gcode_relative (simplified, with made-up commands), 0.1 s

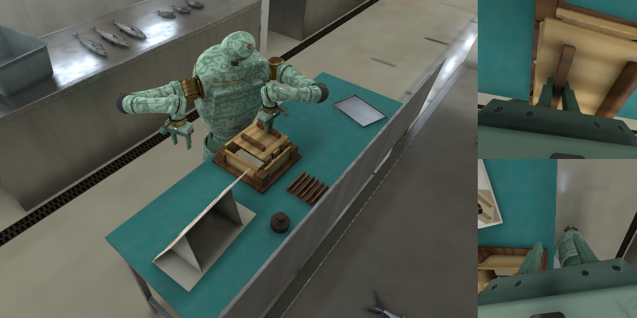R 401 -375 188, 0 0 -100, -77 -64 0, 60. L 436 39 150, -1 2 -100, 39 -92 -2, 18. Base. Camera 1463 -586 1162, -64 29 -71, 42 91 0

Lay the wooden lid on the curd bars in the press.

T2 G91 G1 X0.0 Y-2.5 Z-5.8 A0.0 B0.0 C0.0 S0.0
